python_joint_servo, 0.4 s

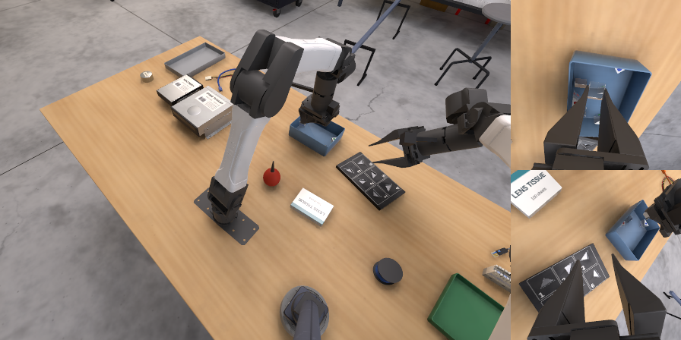R joints 32 38 64 59 52 66, 395 69 144, -10 67 -74, 48 68 55, 42. L joints 4 24 87 65 90 -88, 453 314 72, 6 -1 -100, 100 -4 6, 19. Camera -105 47 634, 43 37 -82, 65 -76 0
right.servo_j([0.556, 0.663, 1.111, 1.022, 0.902, 1.144])
right.gripper.move(0.042)
left.servo_j([0.077, 0.416, 1.518, 1.143, 1.570, -1.535])
left.gripper.move(0.019)

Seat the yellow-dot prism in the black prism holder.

left.servo_j([0.308, 0.093, 1.927, 0.852, 1.722, -1.596])
left.gripper.move(0.018)
